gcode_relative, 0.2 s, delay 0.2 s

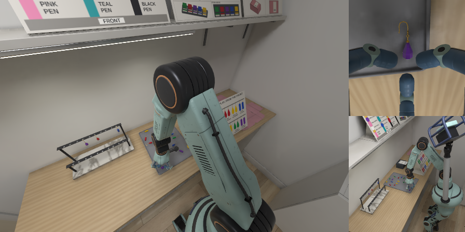R 332 70 36, -5 7 -100, -81 58 9, 23, tips 0 -20 132, 17 10 132, -17 10 132. Base. Camera 41 166 739, 61 -38 -70, -53 -85 0

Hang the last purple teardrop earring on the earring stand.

G91 G1 X0.3 Y1.0 Z-9.4 A0.0 B0.0 C0.0 S23.2
